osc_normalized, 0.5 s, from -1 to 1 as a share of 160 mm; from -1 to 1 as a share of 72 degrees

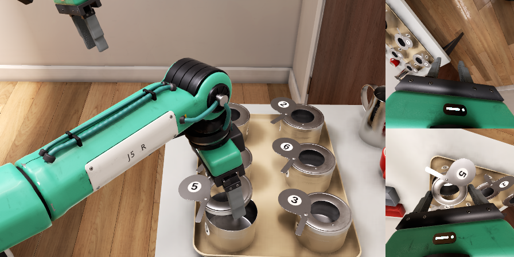R 482 -699 105, 19 -12 -98, 38 92 -4, 91. L 525 -295 197, 14 -31 -94, 9 95 -30, 44. Camera 74 -1050 663, 54 56 -63, 72 -69 0

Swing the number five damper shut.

[-0.037, -0.057, 0.016, 0.014, -0.040, -0.001, -0.45, 0.001, -0.002, 0.000, 0.000, 0.000, 0.000, 0.20]
